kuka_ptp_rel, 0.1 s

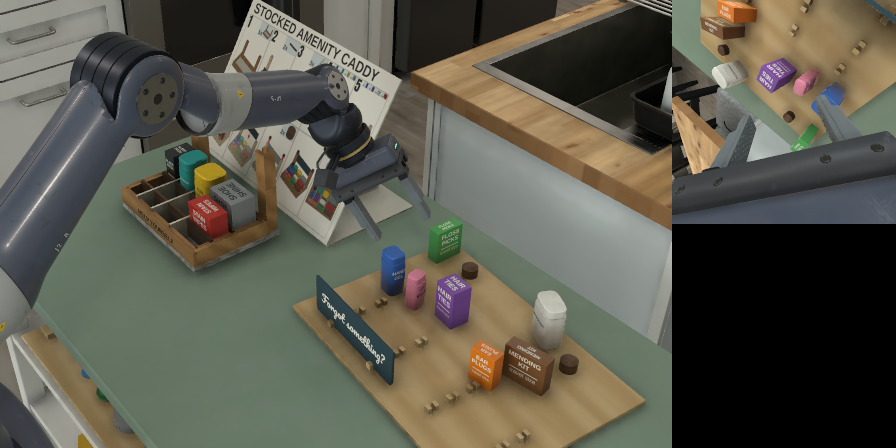R joints -11 62 47 -35 62 -17, 736 19 162, 31 -45 -84, -58 61 -54, 72. Torso joints 575. Base. Camera -37 -793 963, 51 63 -59, 78 -63 0

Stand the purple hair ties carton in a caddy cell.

PTP_REL {A1 2.39, A2 1.10, A3 -2.65, A4 5.00, A5 0.78, A6 2.68}
